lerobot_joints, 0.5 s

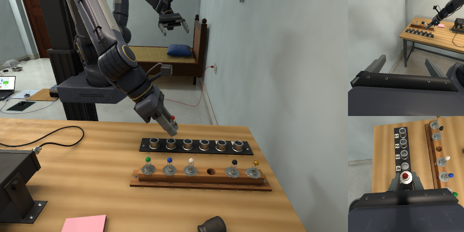R joints 59 21 0 97 42 34 85, 397 -578 77, 60 0 -80, 0 -100 -1, 32. L joints -12 4 0 125 65 36 64, 397 15 259, 34 -82 -45, -94 -34 -9, 110. Torso joints 462. Camera 403 -1040 380, 0 87 -50, 100 2 3
{"right_j1.pos": 59.0, "right_j2.pos": 20.7, "right_j3.pos": 0.0, "right_j4.pos": 97.1, "right_j5.pos": 41.7, "right_j6.pos": 33.9, "right_j7.pos": 85.1, "right_grip.pos": 29, "left_j1.pos": -11.7, "left_j2.pos": 4.1, "left_j3.pos": -0.1, "left_j4.pos": 125.4, "left_j5.pos": 64.7, "left_j6.pos": 36.3, "left_j7.pos": 64.3, "left_grip.pos": 100, "t1.pos": 461.7}

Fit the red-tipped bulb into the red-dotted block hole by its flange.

{"right_j1.pos": 53.1, "right_j2.pos": 33.9, "right_j3.pos": -5.8, "right_j4.pos": 66.3, "right_j5.pos": 32.7, "right_j6.pos": 48.4, "right_j7.pos": 101.4, "right_grip.pos": 16, "left_j1.pos": -11.7, "left_j2.pos": 4.1, "left_j3.pos": -0.1, "left_j4.pos": 125.4, "left_j5.pos": 64.7, "left_j6.pos": 36.3, "left_j7.pos": 64.3, "left_grip.pos": 100, "t1.pos": 461.6}
